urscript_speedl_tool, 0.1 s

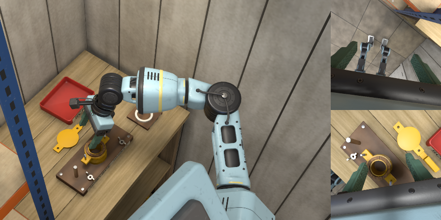R -131 1274 781, -34 93 -15, -42 -1 91, 77. L -127 1156 318, 0 100 0, 22 0 98, 110. Base. Camera 2231, 7 82 57, 100 -8 0

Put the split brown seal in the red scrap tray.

speedl(in_tool([-0.059, -0.067, 0.022, -0.16, 0.35, 0.38]), a=5) # right
rq_move(75) # right
speedl(in_tool([0.000, 0.000, 0.000, 0.00, 0.00, 0.00]), a=5) # left
rq_move(0) # left
set_base([0.000, 0.000, 0.00])
